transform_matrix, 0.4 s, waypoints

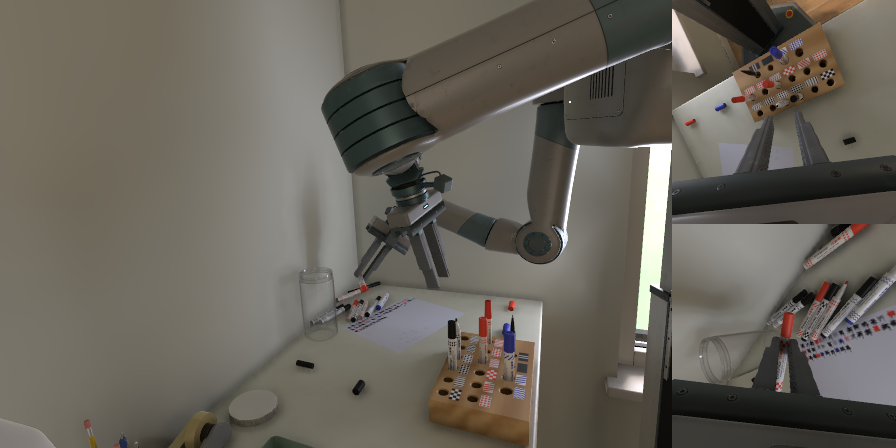R 552 -383 137, 61 9 -79, -77 -16 -62, 14. L 376 -59 240, -26 -7 -96, 59 78 -22, 33. Base. Camera 476 742 530, 12 -97 -21, -99 -11 -8
right matrix: 0.180 -0.771 0.610 0.552 -0.983 -0.158 0.091 -0.383 0.027 -0.616 -0.787 0.137; gripper: 0.014
left matrix: -0.766 0.585 -0.265 0.376 0.620 0.781 -0.068 -0.059 0.167 -0.216 -0.962 0.240; gripper: 0.033
base: 0.000 0.000 0.000

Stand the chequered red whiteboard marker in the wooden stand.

right matrix: 0.797 -0.094 0.597 0.524 -0.503 -0.651 0.569 -0.241 0.335 -0.753 -0.566 0.220; gripper: 0.009
left matrix: -0.788 0.405 -0.464 0.454 0.526 0.834 -0.165 -0.059 0.321 -0.374 -0.870 0.298
